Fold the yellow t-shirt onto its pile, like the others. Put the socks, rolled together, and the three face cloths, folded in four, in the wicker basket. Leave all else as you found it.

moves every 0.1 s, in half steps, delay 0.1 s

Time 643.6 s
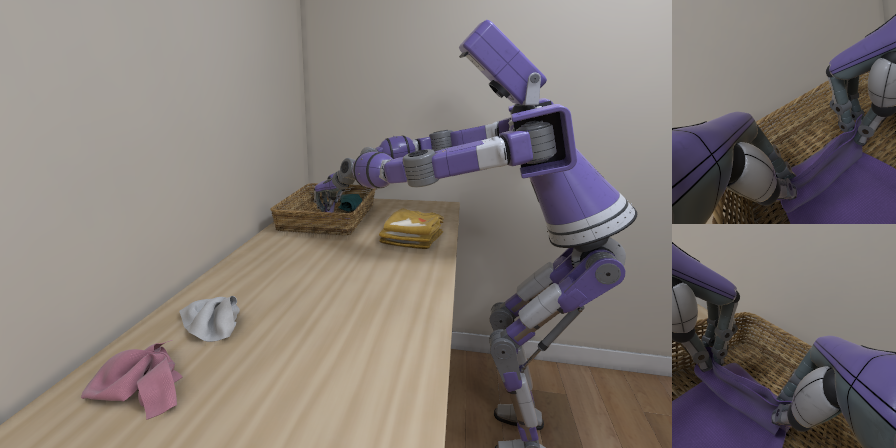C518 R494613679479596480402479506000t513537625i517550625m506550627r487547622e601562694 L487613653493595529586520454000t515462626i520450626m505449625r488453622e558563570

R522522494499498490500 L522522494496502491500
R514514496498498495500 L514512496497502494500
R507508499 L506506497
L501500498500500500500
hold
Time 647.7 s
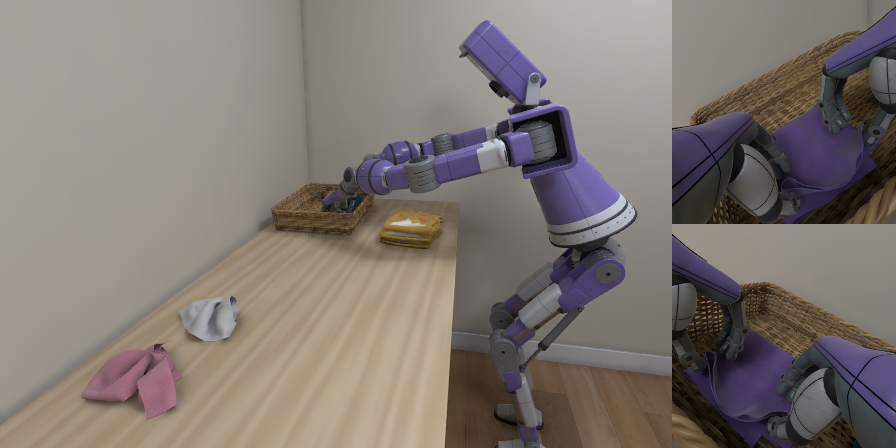C518 R503623677493597476400493503025t515527624i521567625m504567625r488567622e604566696 L496623651507597524587506451024t515473624i521434625m504433625r488433622e559567569

R504462502 L502462496
R504454502e505470516 L502456496e492472486
R505456503 L505456496
R505454503 L503454495
R507456504 L504454493
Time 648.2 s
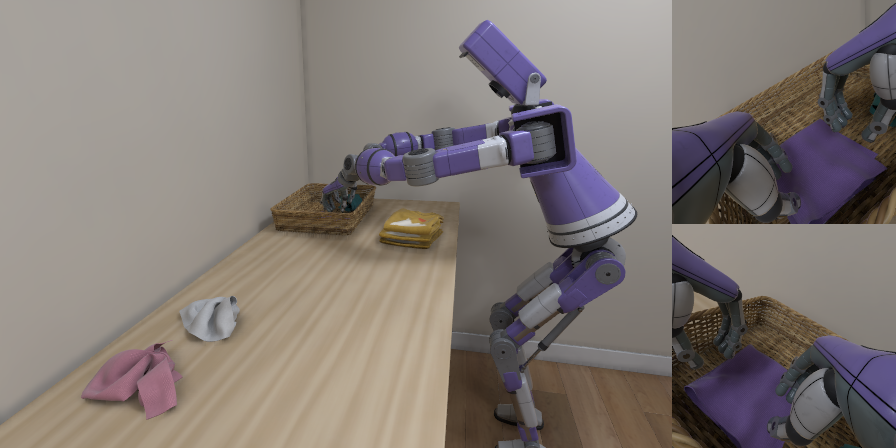C518 R504612678494597476400494502025t515527624i521567625m504567625r488567622e605560699 L497612650507597523586506450024t515473624i521434625m504433625r488433622e558561566

R508454502499502502500 L506454494502500501500
R509456500500502504500 L506456494
R510456503 L506458494503498504500
R510460503500500504500 L507458492503498504500
R508466502 L506464494503498504500
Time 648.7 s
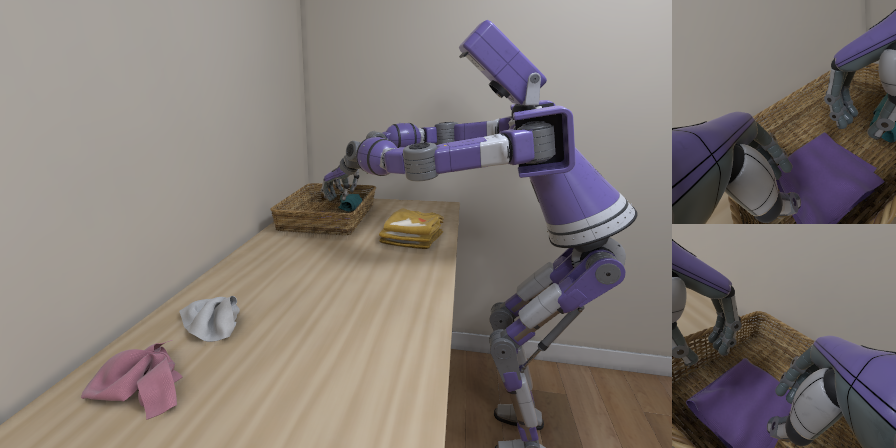C518 R506601678491597476400492503025t515527624i521567625m504567625r488567622e608555704 L498601649505597525587508451024t515473624i521434625m504433625r488433622e557557561

R506474501500500504500 L505474496
hold
R502498501 L500496500
R500500500 L502500501
hold
hold
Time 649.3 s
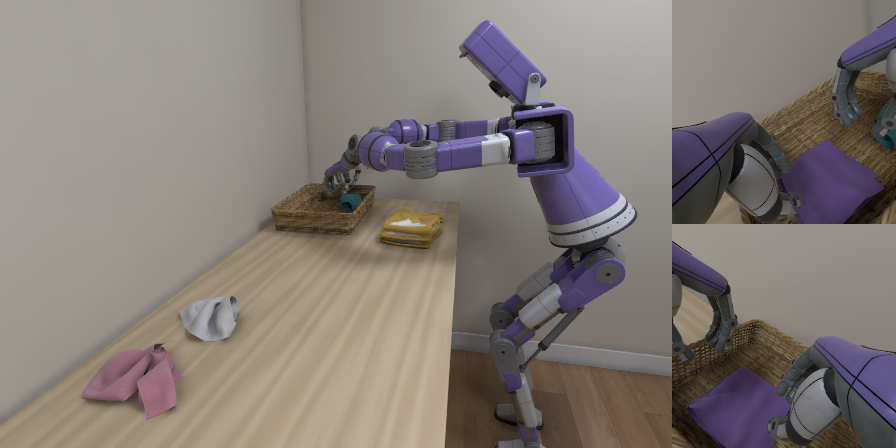C518 R507596679489596476401489503025t515527624i521567625m504567625r488567622e610553706 L499596648504597526587510451024t515473624i521434625m504433625r488433622e556554558

hold
B500501500
B500503500
B500505500
L498500499502500501500 B500506500
B500508500
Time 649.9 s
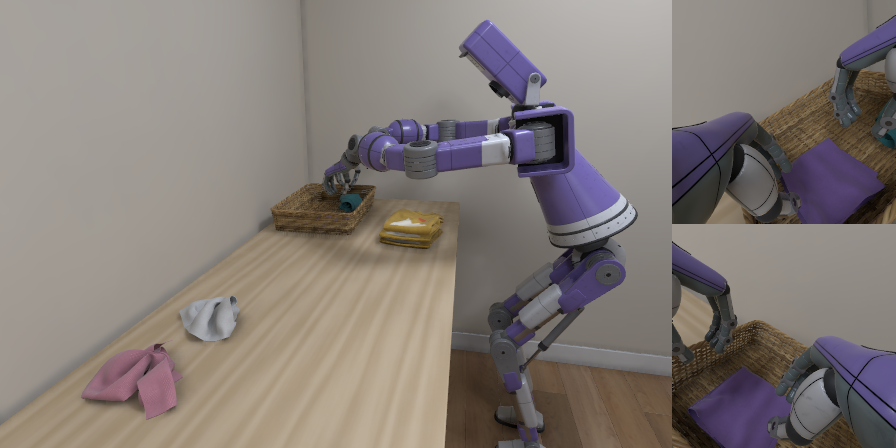C518 R507596677489596476401489503025t515527624i521567625m504567625r488567622e609553705 L498596647504597526587510451024t515473624i521434625m504433625r488433622e556554557

B500510501
B499512501
B499514501
B500516500
B500517500
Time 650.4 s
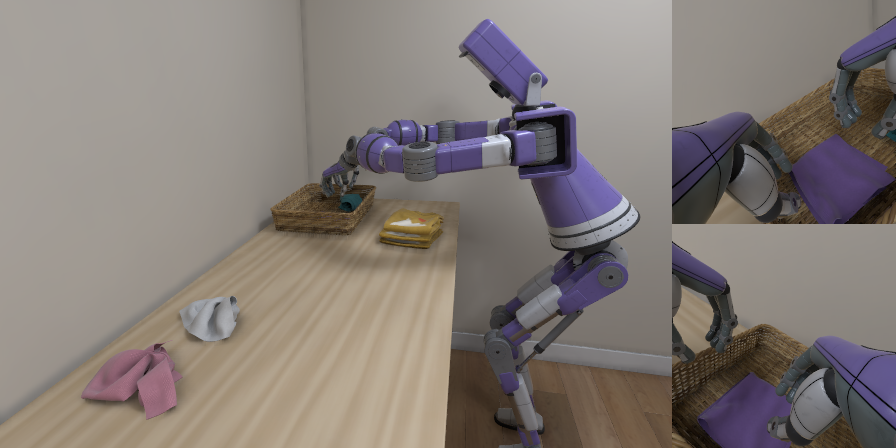C518 R505596671489596476401489503025t515527624i521567625m504567625r488567622e608553700 L497596641503596526587510452024t515473624i521434625m504433625r488433622e555555552

B500519500
B499521501
B499522501
B499524501
B500525501
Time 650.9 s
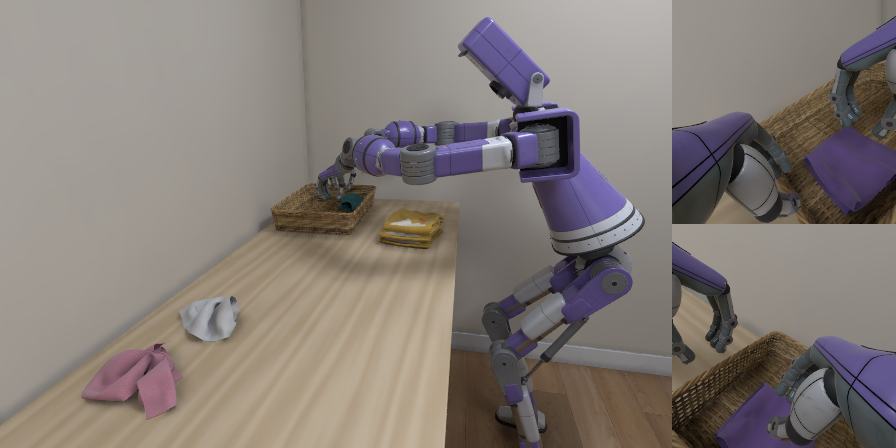C518 R502596661489596476401489503025t515527624i521567625m504567625r488567622e604553690 L493596630503596526587510452024t515473624i521434625m504433625r488433622e551555542

B500527501
B500529501
B499530501
B499532501
B499533501
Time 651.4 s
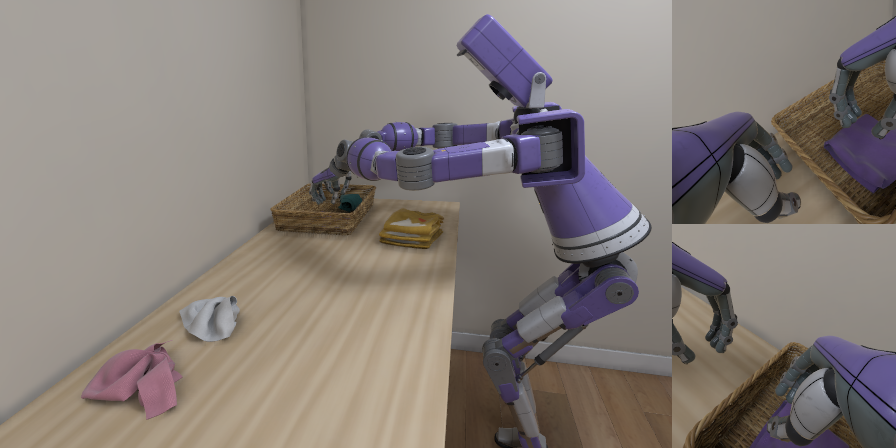C518 R497596646489596476401489503025t515527624i521567625m504567625r488567622e600553676 L488596615503596526587510452024t515473624i521434625m504433625r488433622e547555527

B500533501
B499534501
B499536501
B499537501
L501500498 B499537501
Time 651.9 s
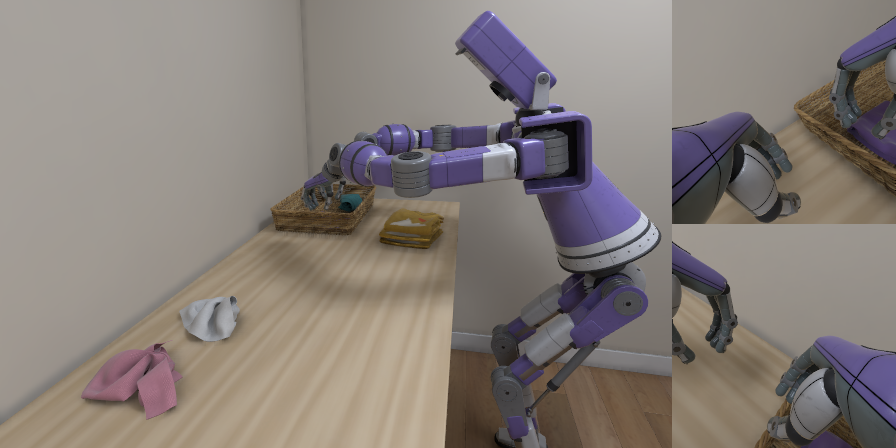C518 R491596628489596476401489502025t515527624i521567625m504567625r488567622e594553659 L483596597503596526587510452024t515473624i521434625m504433625r488433622e542555510

B499538502
B499540502
B500540501
B500541501
B499541501
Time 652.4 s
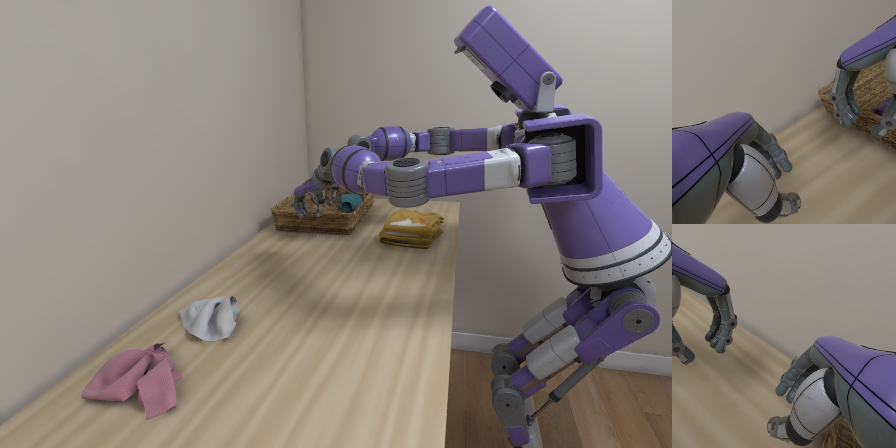C518 R485596607489596476401489502025t515527624i521567625m504567625r488567622e588553639 L477596577503596526588510453024t515473624i521434625m504433625r488433622e536555490

B499542502
B499542502
B499542501
B499542501
B499543501
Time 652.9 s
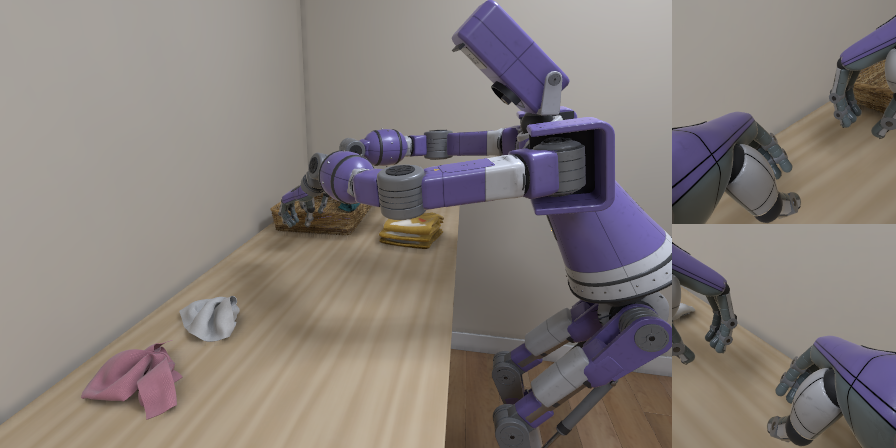C518 R478596586489596476401489501025t515527624i521567625m504567625r488567622e581553618 L470596555503596526588510453024t515473624i521434625m504433625r488433622e530555468

B499543502
B499543502
B499543501
B499542501
B499542501
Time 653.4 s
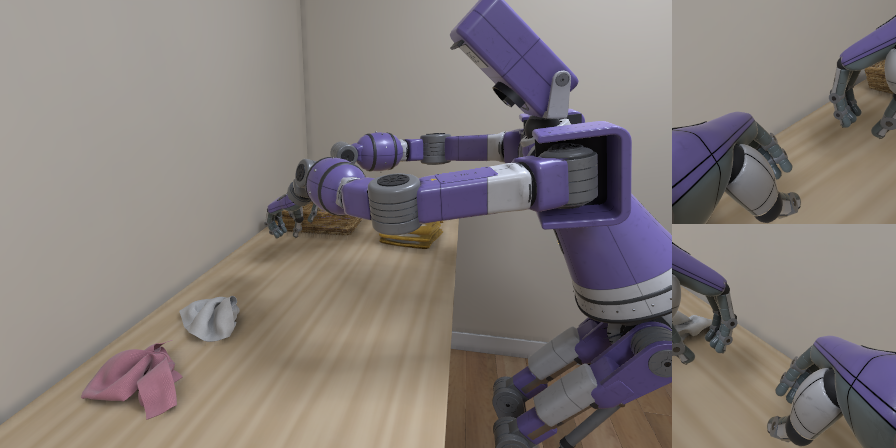C518 R472596563490596476401489501025t515527624i521567625m504567625r488567622e574553596 L464596532503596526588510454024t515473624i521434625m504433625r488433622e524555446

B499542502
B499540501
B499540501
B499539501
B500539502
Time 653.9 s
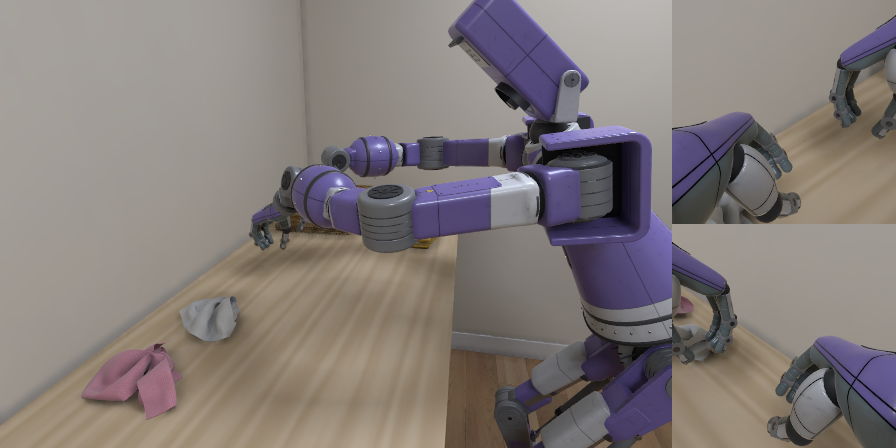C518 R465596542490596476401489500025t515527624i521567625m504567625r488567622e568553575 L458596511502596526588510454024t515473624i521434625m504433625r488433622e519555425

B500538502
B499537501
B499537501
B499535501
B499534501
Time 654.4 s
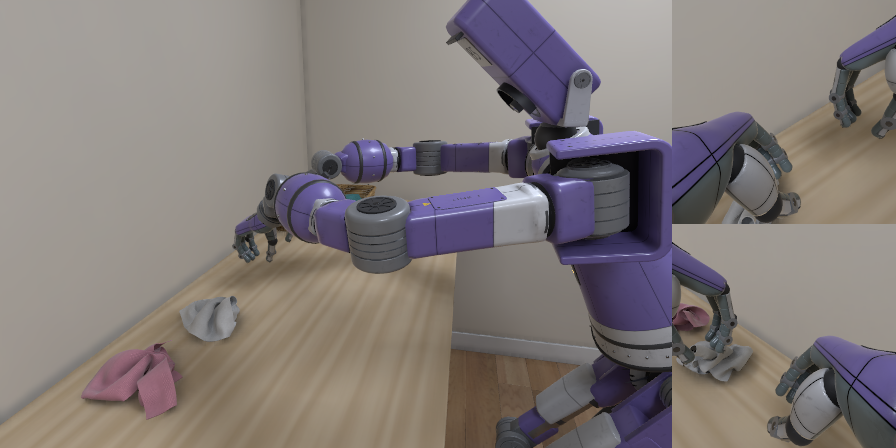C518 R460596522490596476401489500025t515527624i521567625m504567625r488567622e562553555 L452596491502596526589510455024t515473624i521434625m504433625r488433622e513555405

B499533501
B500531501
B500531501
B499529501
B499528501
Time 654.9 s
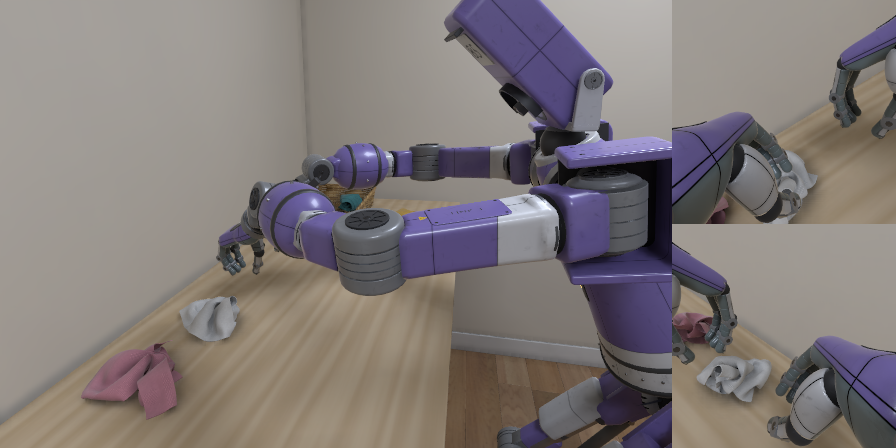C518 R455596506490596476401489499025t515527624i521567625m504567625r488567622e557553539 L448596475502596526589510455024t515473624i521434625m504433625r488433622e509555389

B499526501
B500524501
B500523501
B500521501
B499519501
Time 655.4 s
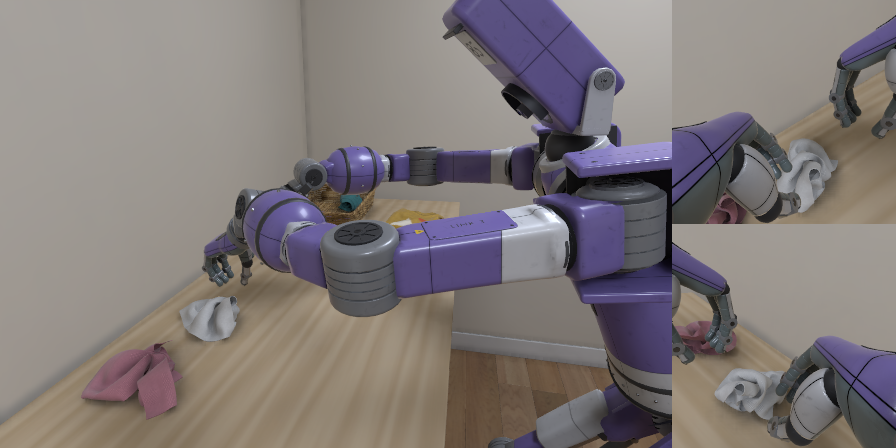C518 R451596492490596476401489499025t515527624i521567625m504567625r488567622e553553526 L444596461502596527589510455024t515473624i521434625m504433625r488433622e506555375

B499518500
B500516500
B500514500
B500512501
B500511501
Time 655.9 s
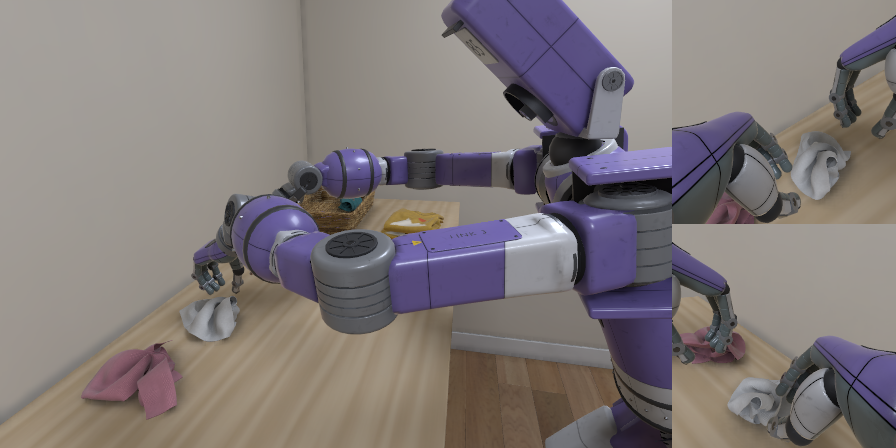C518 R449596484490596476401489499025t515527624i521567625m504567625r488567622e550553517 L442596453502596527589510455024t515473624i521434625m504433625r488433622e503555366

B500509500
B500507500
B500505500
hold
hold
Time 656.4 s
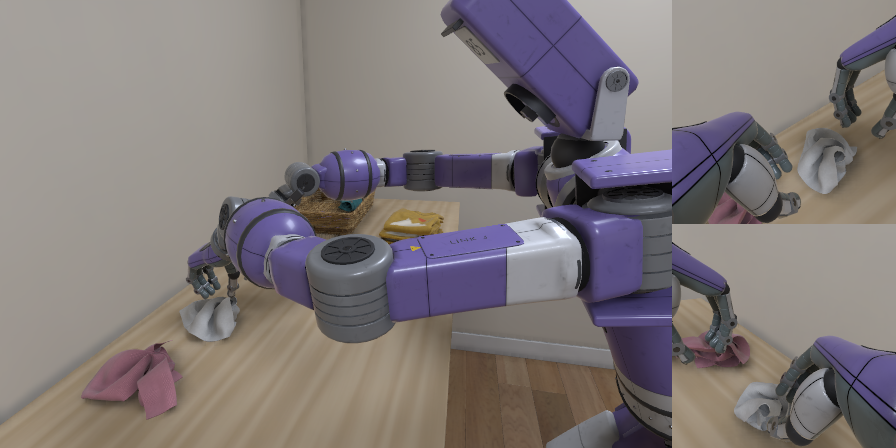C518 R448596480490596476401489499025t515527624i521567625m504567625r488567622e549553513 L441596449502596526589510456024t515473624i521434625m504433625r488433622e502555362

hold
R503506511502498505500t500499500i500501500m500501500r500501500
R506512519505498512500
R510522528507496520500
R510528533510494528500
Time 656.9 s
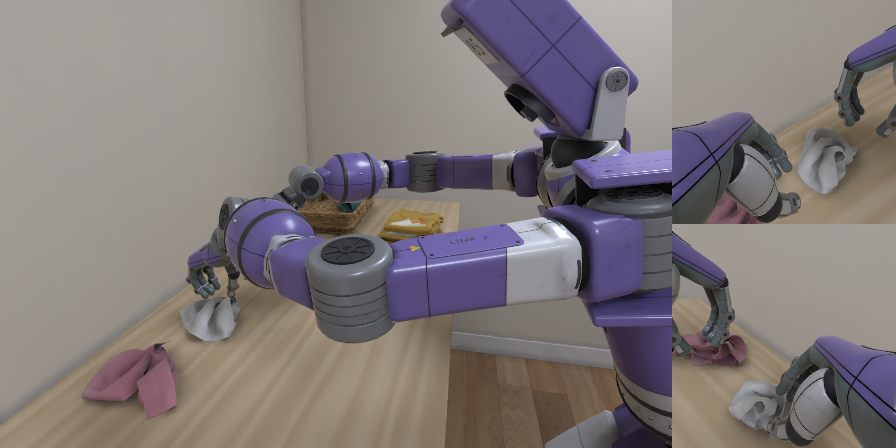C518 R448598483485596478401484497026t515526624i521567625m504567625r488568622e551554514 L441596449502596526589510456024t515473624i521434625m504433625r488433622e502555362

R508538536510492531500
R506544535509492530500
R501550528509492530500
R496554523509492530500
R495558518507492529500
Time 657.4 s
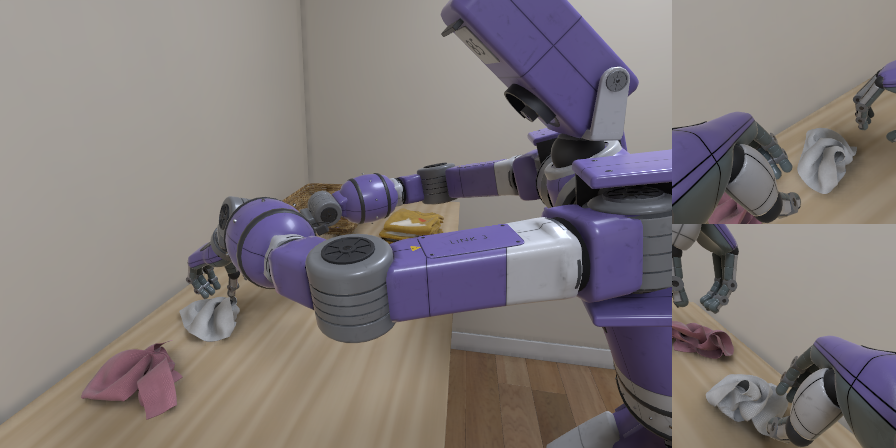C518 R449609491461591484410459488026t515526624i521568625m504568625r488568622e560563521 L441596449502596526589510456024t515473624i521434625m504433625r488433622e502555362

R492564514507492529500
R488568514505492528500
R482564515504494523500
R476542510501498514500
R477530496499500506500
